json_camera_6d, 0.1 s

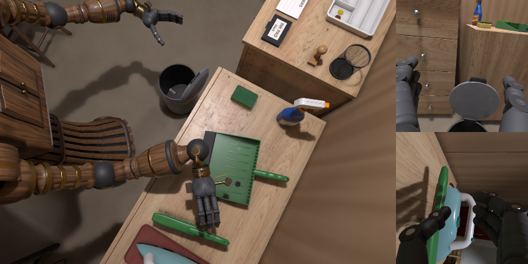R 34 290 776, 15 99 -3, 10 -5 -99, 33, tips 0 -27 145, 23 25 146, 0 25 147, -23 25 147. L -128 -476 1111, 83 55 -5, -55 82 -17, 126, tips 0 76 145, 23 -74 147, 0 -74 147, -23 -74 147. Camera 1740, -1 -20 -98
{"right": {"position": [0.034, 0.290, 0.776], "rotation": [0.984, -0.145, 0.108, 0.102, -0.048, -0.994], "gripper": 0.033, "thumb": [0.000, -0.027, 0.145], "index": [0.023, 0.025, 0.146], "middle": [0.000, 0.025, 0.147], "ring": [-0.023, 0.025, 0.147]}, "left": {"position": [-0.128, -0.476, 1.111], "rotation": [0.057, -0.172, -0.983, -0.549, 0.817, -0.175], "gripper": 0.126, "thumb": [0.000, 0.076, 0.145], "index": [0.023, -0.074, 0.147], "middle": [0.000, -0.074, 0.147], "ring": [-0.023, -0.074, 0.147]}}

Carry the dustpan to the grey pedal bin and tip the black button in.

{"right": {"position": [0.053, 0.289, 0.775], "rotation": [0.912, -0.322, 0.256, 0.257, -0.038, -0.966], "gripper": 0.034, "thumb": [0.000, -0.027, 0.145], "index": [0.023, 0.025, 0.146], "middle": [0.000, 0.025, 0.147], "ring": [-0.023, 0.025, 0.147]}, "left": {"position": [-0.128, -0.476, 1.111], "rotation": [0.058, -0.171, -0.984, -0.549, 0.817, -0.175], "gripper": 0.126, "thumb": [0.000, 0.076, 0.145], "index": [0.023, -0.074, 0.147], "middle": [0.000, -0.074, 0.147], "ring": [-0.023, -0.074, 0.147]}}
